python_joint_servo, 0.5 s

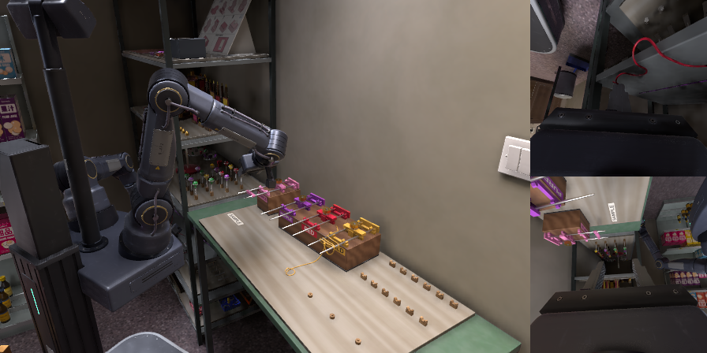R joints 31 1 -11 108 36 76 -120, 368 -317 1082, 37 70 -62, -89 46 -1, 50. L joints 34 94 -1 60 -136 -40 31, 493 199 534, 18 -69 -70, 97 25 0, 0. Torso joints 517. Base. Camera -524 -1018 1522, 75 54 -37, 58 -82 -2
right.servo_j([0.538, 0.020, -0.197, 1.882, 0.637, 1.326, -2.094])
right.gripper.move(0.050)
left.servo_j([0.598, 1.633, -0.010, 1.051, -2.377, -0.696, 0.537])
left.gripper.move(0.000)
torso.move(0.517)
base.move(0.000, 0.000, 0.000)

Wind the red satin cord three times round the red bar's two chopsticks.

right.servo_j([0.538, 0.021, -0.197, 1.882, 0.637, 1.325, -2.094])
left.servo_j([0.643, 1.587, -0.014, 1.129, -2.372, -0.690, 0.478])
